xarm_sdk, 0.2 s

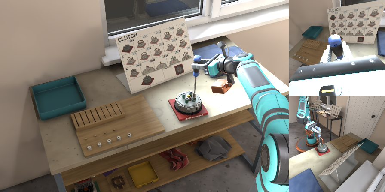R 563 -283 276, 92 11 -37, 12 -99 1, 33. Camera -161 671 1103, 57 -50 -65, -68 -74 -2
arm.set_servo_cartesian([562.9, -282.8, 276.0, 178.0, -68.2, 8.8])
arm.set_gripper_position(252)

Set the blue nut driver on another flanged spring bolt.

arm.set_servo_cartesian([562.8, -282.1, 275.8, 180.7, -68.1, -1.2])
arm.set_gripper_position(1)
